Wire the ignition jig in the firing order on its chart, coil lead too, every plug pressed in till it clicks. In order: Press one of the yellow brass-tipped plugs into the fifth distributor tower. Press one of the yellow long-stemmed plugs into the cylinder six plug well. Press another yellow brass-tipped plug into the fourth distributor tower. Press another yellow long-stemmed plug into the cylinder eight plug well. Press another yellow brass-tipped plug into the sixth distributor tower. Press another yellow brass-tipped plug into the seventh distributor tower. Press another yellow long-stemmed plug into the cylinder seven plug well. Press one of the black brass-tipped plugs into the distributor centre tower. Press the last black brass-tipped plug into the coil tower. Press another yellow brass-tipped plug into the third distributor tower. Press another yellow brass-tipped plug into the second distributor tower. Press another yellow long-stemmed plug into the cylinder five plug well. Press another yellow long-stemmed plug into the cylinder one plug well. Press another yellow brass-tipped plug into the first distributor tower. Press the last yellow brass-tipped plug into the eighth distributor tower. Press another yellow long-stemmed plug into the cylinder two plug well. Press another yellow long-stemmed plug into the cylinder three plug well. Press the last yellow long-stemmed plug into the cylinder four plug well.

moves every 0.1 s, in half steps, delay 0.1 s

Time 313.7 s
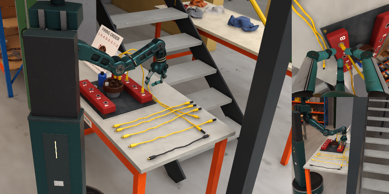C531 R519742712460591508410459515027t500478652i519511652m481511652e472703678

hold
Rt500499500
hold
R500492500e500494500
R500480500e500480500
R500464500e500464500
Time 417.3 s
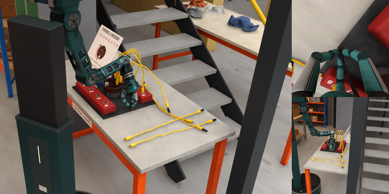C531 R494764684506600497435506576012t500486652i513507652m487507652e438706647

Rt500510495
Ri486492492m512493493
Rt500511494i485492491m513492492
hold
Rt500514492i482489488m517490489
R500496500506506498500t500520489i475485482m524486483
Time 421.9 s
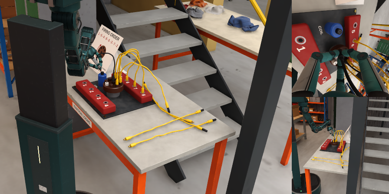C531 R441734739549585518587452487009t500488651i512507651m488507651e423702663

R513504559494528524500i469483475m529485479
R511504549492528523500i469483475m529485479
R510504537492528523500i469483475m529486479
R507504527491524521500i469483475m529486479
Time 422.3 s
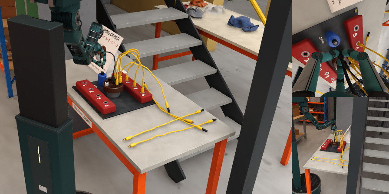C531 R443735750537593503589466471009t500488651i512507651m488507651e427692678

R507506517492520517500i469483475m529486479
R504504507493514512500i469483475m529486479
R503504503494510510500i469483475m529486479
R501502502497506505500t500524485i468483475m529486479
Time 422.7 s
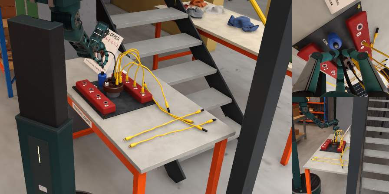C531 R444736753526596493588473460009t500488651i512507651m488507651e432685685

R500502500499502502500i468483475m529486479
Ri468484475m529486479
Ri468484475m529486479
Ri468484475m529486479
Ri468484475m529486479
Ri468484475m529486479
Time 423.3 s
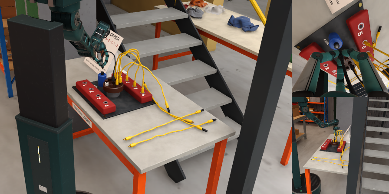C531 R444737753524597492588475459009t500488651i511507651m488507651e432684686

R500506500499502502500i468484474m529486479
R498514501497502505500i468484474m529486479
R498518501498502507500i468484474m529486479
R498516501498500507500i468484474m529486479
R500514500i468484474m529486479
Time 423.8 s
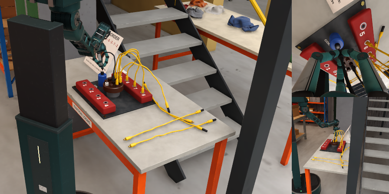C531 R443739753521597490588477459009t500488651i511507651m488507651e433683687

R502512499i468484474m529486479
R500512500i468484474m529486479
R500510500i468484474m529486479
R500510500i468484474m529486479
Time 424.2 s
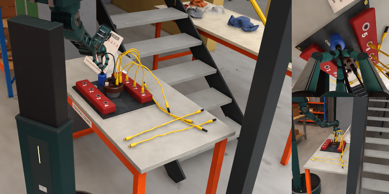C531 R443742753520597489588478459009t500488651i511507651m488507651e434683687

R500510500i468484474m529486479
Ri468484475m529486480
Ri468484475m529487480
Ri468484475m529487480
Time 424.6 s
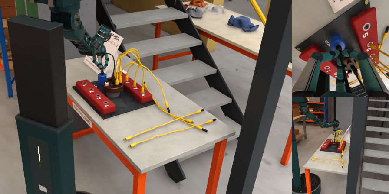C531 R443743753520598490588478459009t500488651i511507651m488507651e434683687

Ri468484474m529487479
Ri468484474m529487479
R500506500i468484475m529487480
R500510500i468484475m529487480
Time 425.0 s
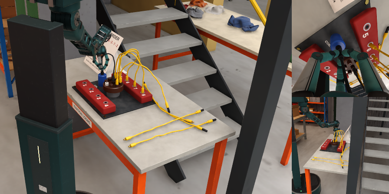C531 R443743753520597490588478459009t500488651i511507651m488507651e434683687

R500514500i468484475m529487480
R500518500i468484475m529487480
R500522500i468484475m529487480
R500526500i468484475m529487480
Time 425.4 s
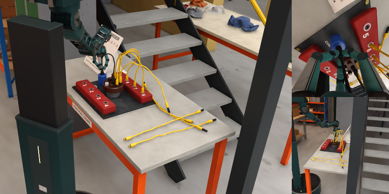C531 R443744753520598490588478459009t500488651i511507651m488507651e434683687

R500530500i468485475m529487480
R500526500i468485475m529487480
R500526500t500523485i470483476m529483476
R500528500
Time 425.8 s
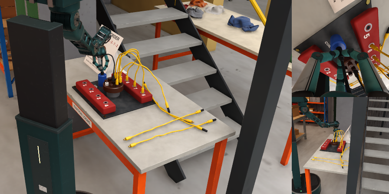C531 R443745753520598490588478459009t500488651i511507651m488507651e434682688

hold
hold
R500518500t500517490i477486484m523487485
R500510500t500506497i491495496m509495496
R500506500t500499500i499500500m500500501
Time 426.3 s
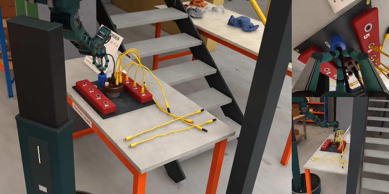C531 R443745753520598491588478459009t500488650i511507651m488507650e434682687

R500502500t500499500i501500500m499500500
R500502500t500499500i501501500m499501500
R498500501t500498499i501501499m499501499
R493488504t500497499i502501499m498501499
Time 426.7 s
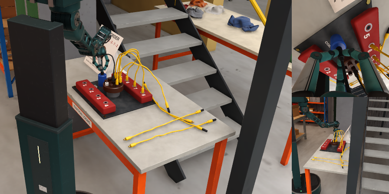C531 R443745753520597489588478459014t500486651i513508651m486508651e434683687

R484474508
R473460513i501501500
R465452517
R463446518t500498502i502501501m500500501
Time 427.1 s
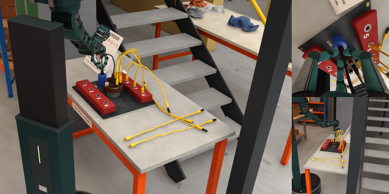C531 R440741754519598490588478459019t500483650i515509651m484509650e432682688

R465446517t500495502i504502501m497502501
R472452518501490496500t500495502i504502501m497502502
R482456519502478491500t500496501i503502501
R499460519503470487500m498501501
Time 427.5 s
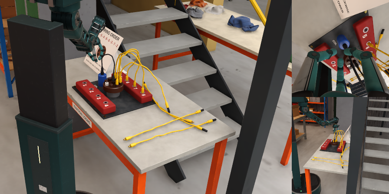C531 R433730758521597491589477461025t500479652i518511652m482510651e429678692

R516460523504466484500
R540460525506464482500
R559458526508464481500
R578458523508466483500
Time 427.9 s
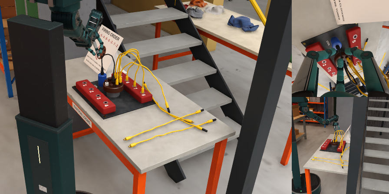C531 R436721763532595500593468481029t500477652i520511652m480511652e427674695

R592456521508466483500
R600458519508468483500
R605460516508470483500
R608462509508472483500
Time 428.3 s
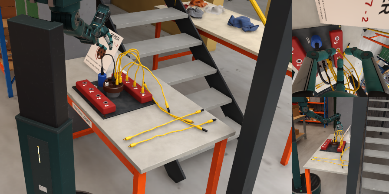C531 R455712768542590515591458502029t500477652i520511652m480511652e434670697

R608462503506474484500
R609466496504474484500
R611468491502474485500
R612470487502476485500
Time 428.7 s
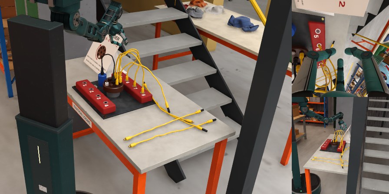C531 R477704769547584527583447517029t500477652i520511652m480511652e444666697

R611474481502476485500
R609478474500474485500
R609484465498474484500
R607488458496474485500
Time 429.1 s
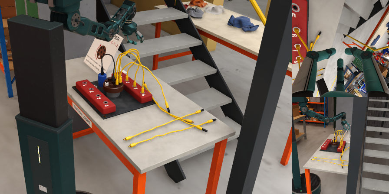C531 R500699766550578537573439530029t500477652i520511652m480511652e456663694

R603494450496472485500
R596504442495468487500
R589514435493466487500
R579522430491466488500
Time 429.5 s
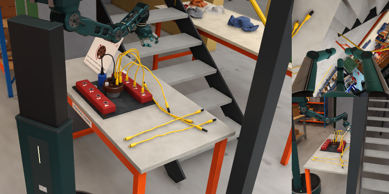C531 R522698756549575545559434546029t500477652i520511652m480511652e466662687

R566530427489466488500
R554540424487464491500
R544544422488462493500
R532550417486462493500
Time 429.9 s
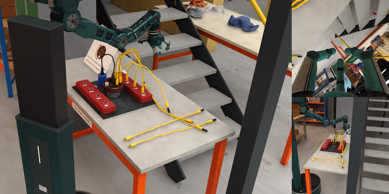C531 R536704741542575551540434563029t500477652i520511652m480511652e473666678

R521552416486464493500
R513552416484464496500
R507550416485462498500
R500550413484462500500
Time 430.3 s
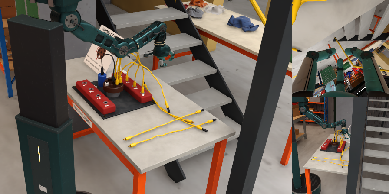C531 R541714724531579554519440578029t500477652i520511652m480511652e476675668

R493550411484462502500
R489546410484464502500
R485542411482464503500
R479540412483464505500
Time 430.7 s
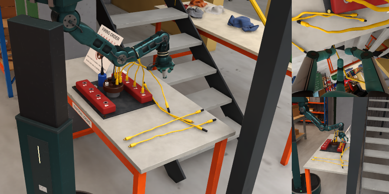C531 R540724706516585551497449586029t500477652i520511652m480511652e475682658

R477538411483462507500
R472534410483464507500
R470532411483464507500
R468530409482464509500
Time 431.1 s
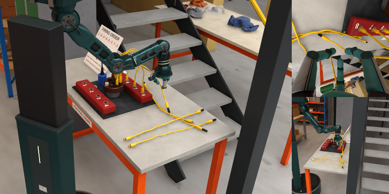C531 R535732687500590543475459588029t500477652i520511652m480511652e472688650

R466528410482464511500
R464526410480466511500
R463526413480466511500
R461522415480466511500
